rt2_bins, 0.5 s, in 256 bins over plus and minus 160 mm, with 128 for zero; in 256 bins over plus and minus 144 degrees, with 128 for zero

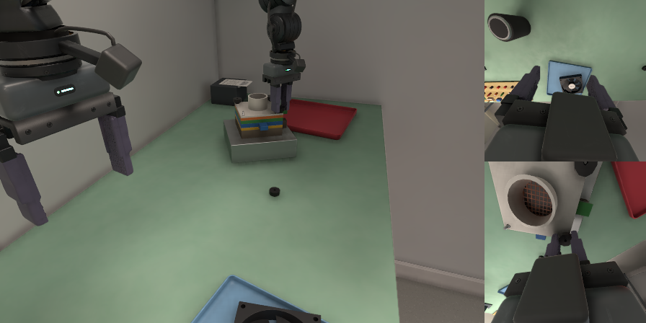R 315 -237 151, 0 0 -100, -43 -90 0, 24. L 251 390 269, 0 0 -100, 0 -100 0, 94. Base. Camera -49 531 453, 47 -73 -50, -84 -54 -2

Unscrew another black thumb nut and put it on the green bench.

0 128 128 129 128 128 128 149 128 128 128 128 128 128 0 128 128 128
